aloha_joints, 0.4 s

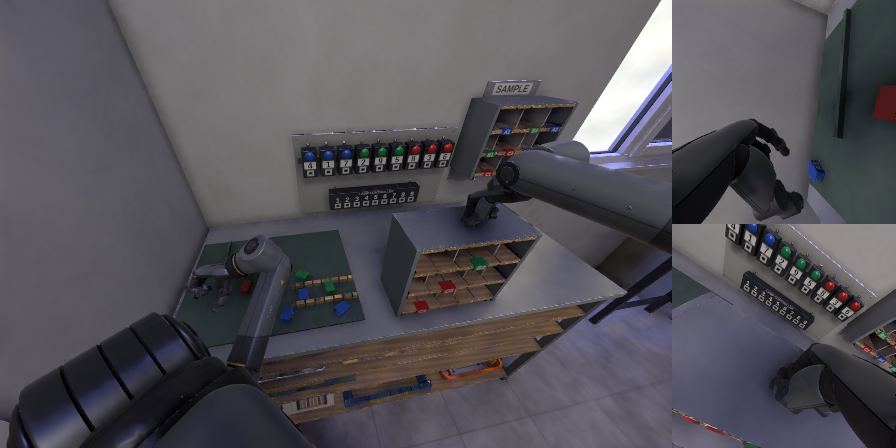R joints 101 32 -89 66 104 -56 15, 688 35 280, -14 -7 -99, 76 63 -16, 0, tips 37 64 99, 25 44 64, 6 40 65, -13 37 59. L joints -9 3 27 113 -58 -115 39, 181 534 119, -64 2 -77, 21 -96 -20, 34, tips 17 -12 123, 27 -81 125, 6 -44 75, -13 -40 67. Torso joints 726. Base. Head 37 38. Camera 113 51 644, 63 47 -61, 60 -80 0
[-0.155, 0.061, 0.474, 1.975, -1.009, -2.016, 0.687, 0.35, 0.017, -0.012, 0.123, 0.027, -0.081, 0.125, 0.006, -0.044, 0.075, -0.013, -0.040, 0.067, 1.755, 0.557, -1.552, 1.153, 1.808, -0.985, 0.257, 0.00, 0.037, 0.064, 0.099, 0.025, 0.044, 0.064, 0.006, 0.040, 0.065, -0.013, 0.037, 0.059, 0.726, 0.000, 0.000, 0.000, 0.641, 0.663]

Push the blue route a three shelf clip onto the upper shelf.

[-0.051, 0.113, 0.772, 1.731, -0.885, -2.016, 0.834, 0.35, 0.016, -0.013, 0.123, 0.026, -0.081, 0.125, 0.006, -0.044, 0.076, -0.013, -0.040, 0.067, 1.731, 0.514, -1.572, 1.104, 1.809, -1.007, 0.231, 0.00, 0.037, 0.048, 0.114, 0.025, 0.044, 0.063, 0.006, 0.040, 0.065, -0.013, 0.037, 0.060, 0.725, 0.000, 0.000, 0.000, 0.641, 0.663]
